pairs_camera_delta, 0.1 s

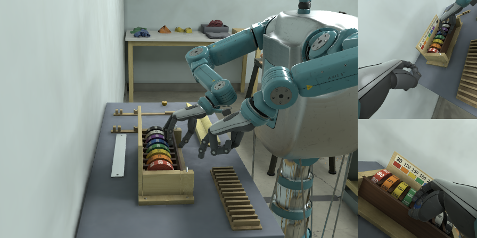R -9 74 1277, -30 94 12, -94 -27 -21, 20, tips 15 29 125, 24 65 126, 6 64 126. L 105 100 911, -2 94 34, 91 16 -37, 0, tips 33 -78 95, 29 -110 121, 5 -40 64. Base. Camera 601, 3 -94 -34

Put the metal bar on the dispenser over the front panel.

R: position x=+1 y=-18 z=-7 rotation rx=+4.1 ry=+2.0 rz=-5.4 thumb thumb_x=+0 thumb_y=+0 thumb_z=+0 index index_x=+0 index_y=+1 index_z=+0 middle middle_x=+0 middle_y=+0 middle_z=+0 | L: position x=+0 y=+0 z=+0 thumb thumb_x=+0 thumb_y=-1 thumb_z=+0 index index_x=+0 index_y=+0 index_z=+0 middle middle_x=+0 middle_y=+0 middle_z=+0 | base forward=+0 left=+0 turn_left=+0.0
